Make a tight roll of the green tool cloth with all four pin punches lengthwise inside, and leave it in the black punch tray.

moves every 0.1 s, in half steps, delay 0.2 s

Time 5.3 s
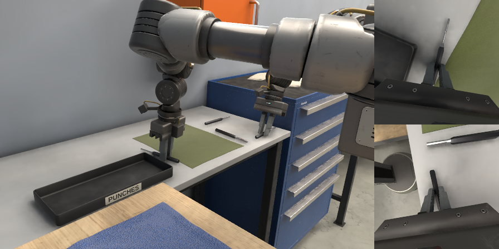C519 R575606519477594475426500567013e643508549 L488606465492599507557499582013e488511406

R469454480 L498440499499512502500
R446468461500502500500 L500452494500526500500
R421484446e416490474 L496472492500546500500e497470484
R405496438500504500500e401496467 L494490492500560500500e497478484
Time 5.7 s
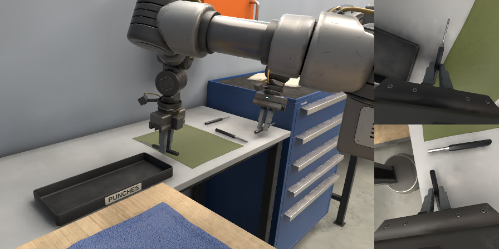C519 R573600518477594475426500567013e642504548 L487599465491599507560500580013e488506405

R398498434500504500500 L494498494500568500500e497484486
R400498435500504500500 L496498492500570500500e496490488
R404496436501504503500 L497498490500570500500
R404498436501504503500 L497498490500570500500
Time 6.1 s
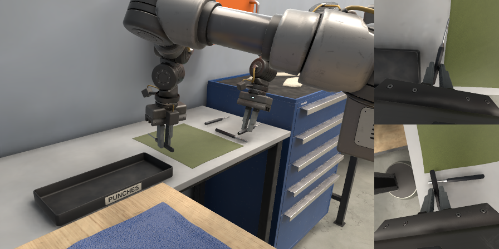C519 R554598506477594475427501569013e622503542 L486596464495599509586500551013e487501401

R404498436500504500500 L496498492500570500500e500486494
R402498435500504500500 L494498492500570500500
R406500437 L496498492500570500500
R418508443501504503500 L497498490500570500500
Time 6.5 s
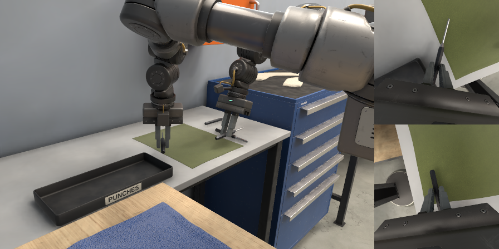C519 R534598492477594476429501571013e603505530 L486595462500599511600500502013e486499399

R443524463 L496496492500572500500e499496496
R472536484 L496496494500568500500
R492536497 L498498495500556500500e499506502
R500524500 L501498498499542502500
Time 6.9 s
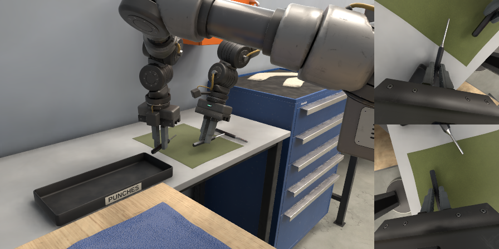C519 R517600481476594477431500572013e588509516 L485595460505599509588500453013e486497398

R502510501 L499500496500522500500
hold
R500498500 L501498498
hold
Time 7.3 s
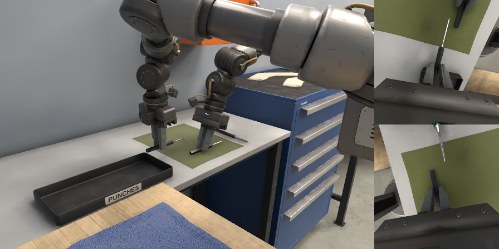C519 R516606480475594477431500572013e587513515 L484595459508599507570500428013e486498399

hold
hold
hold
hold
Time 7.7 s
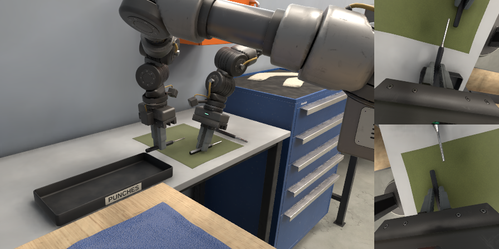C519 R516606480475594477431500572013e587513515 L484595459508599507570500428013e486498399

hold
R500500500498500499510
R502500501498500499506
R502500501500500500500
hold
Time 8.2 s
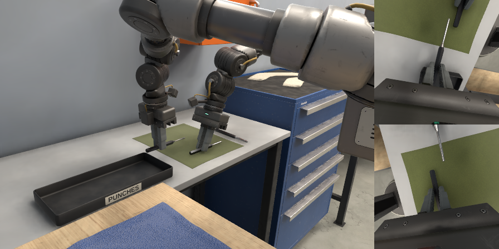C519 R516606480475594476431500572019e587513515 L484595459508599507570500428013e486498399

hold
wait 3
R501490498
R501476498
R502462505500506500500
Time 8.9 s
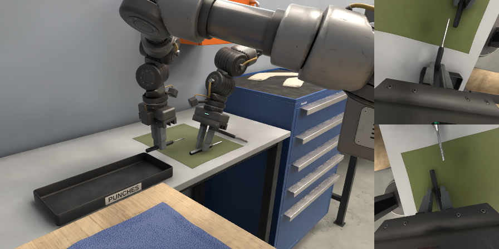C519 R516606481475594476431500572019e587513515 L484595459508599507570500428013e486498399

R508458513500516500500
R518464528500532500500
R528478540500548500500 L502498501
R533490550500560500500 L521500518
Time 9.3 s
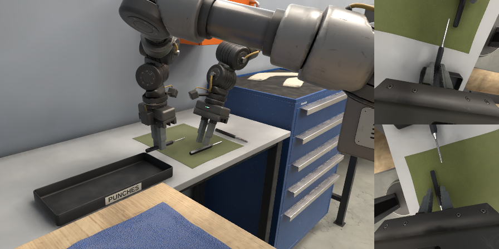C519 R516599482474594478435500576019e589509517 L484595459508599507570500428013e486498399

R532492552500564500500 L552504551
R536494553500564500500e530492528 L577508574499502502500
R536494553500564500500 L587508582
R535494555501564498500 L585510582502500501500
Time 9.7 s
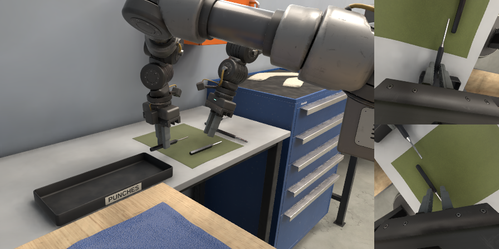C519 R522596491467594489469500595019e596508525 L489595463508599507570500428013e488498403

R532492552501564498500 L579514575
R532492552500564500500 L562524558
R533492550500564500500 L537536534
R534494553500564500500 L515538516
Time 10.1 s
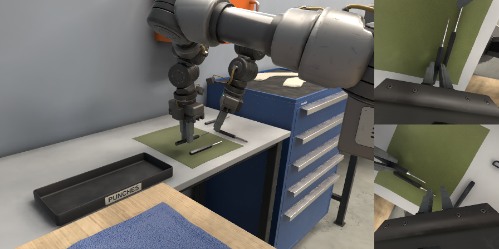C519 R530594502466594505515500599019e601506529 L506598480507599507569500428013e497502419

R532494552501564498500 L504530506
R530494547501558498500 L500516500
R524494534503544499500 L501506498
R516496521502528501500e496488494
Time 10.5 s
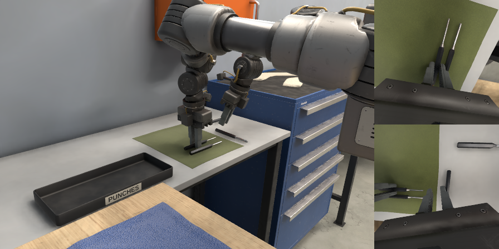C519 R537593513472594519558501582019e604506531 L511605485508599507569500428013e501508424

R507498511500514500500e498484495
R503500503e498484495
Re497494497
hold
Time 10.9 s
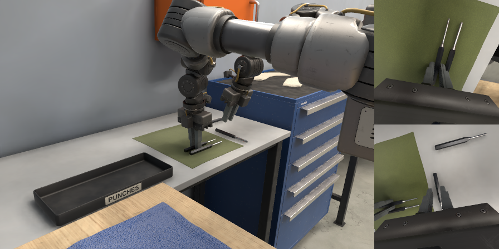C519 R540592518477594525575500566019e603504530 L511606485507599508569500428013e501509424

hold
hold
R499526497500500500508 L500500500500500500510
R499552497 L500500500500500500506
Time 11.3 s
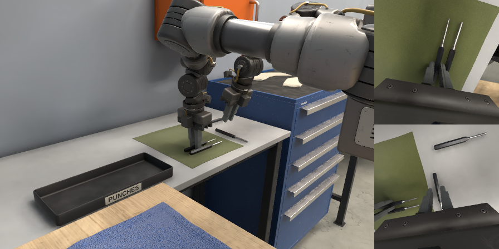C519 R541592519477594525575500566019e603503530 L511606485508599508569500428013e501509424

R501558498
R500548500500498500500 L500496500
R501532498 L501480498
R500520500 L499462496
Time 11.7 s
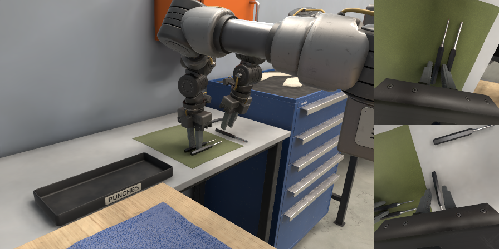C519 R540600518478594525575500566027e602509530 L511606485508599508569500428019e501509424

L492452476504500495500
L483452453508500490500
L471458426514500484500e431474390
R499500497 L464466406518500481500e423486360
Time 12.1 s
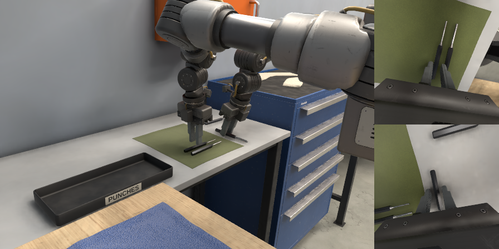C519 R540606518477594525575500567027e601513530 L511599484508599508569500428019e499505421

L461470397520500480500e429496343
L463472402520500480500e446506349
L470476417515500482500e465504373
L480482442511500487500
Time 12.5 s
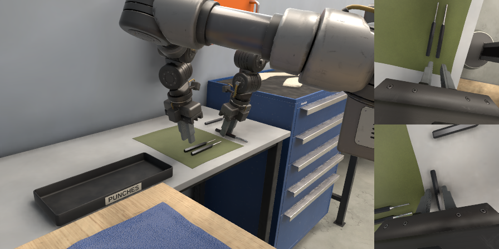C519 R540606518477594525574500567027e601513530 L504592466520596520569501428019e484501395

L490492469
L497496490501502496500
hold
L499500502500500500500
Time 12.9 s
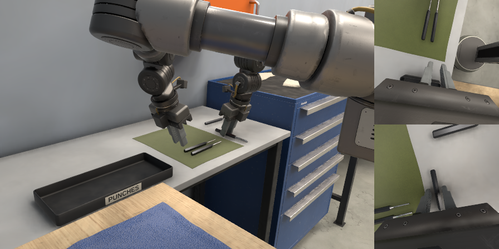C519 R540606518477594525575500567027e601513530 L499588453529591529570501428019e479502374

hold
hold
R500498500502500501473
R500500500
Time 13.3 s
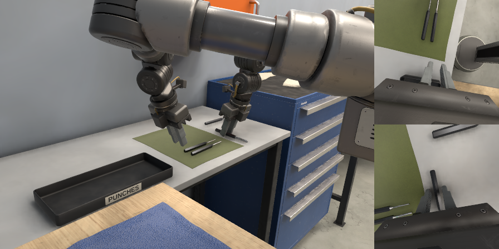C519 R540606518477594525575500567027e601513530 L499588453529591528569500428019e479502374

R500500500500500500500
hold
hold
hold
